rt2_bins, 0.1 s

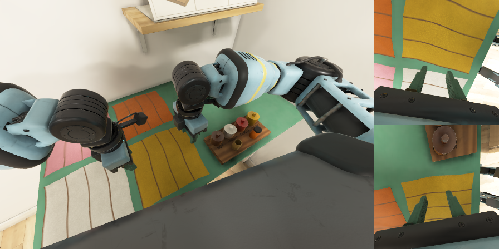R 408 -103 107, -1 0 -100, -97 -23 0, 43. L 382 98 107, 0 -1 -100, -98 -18 0, 43. Base. Head -19 54. Camera 196 -23 480, 55 -19 -81, -32 -95 0

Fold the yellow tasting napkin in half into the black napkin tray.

0 128 127 116 128 128 127 156 127 128 116 128 128 127 155 128 128 128 128 128
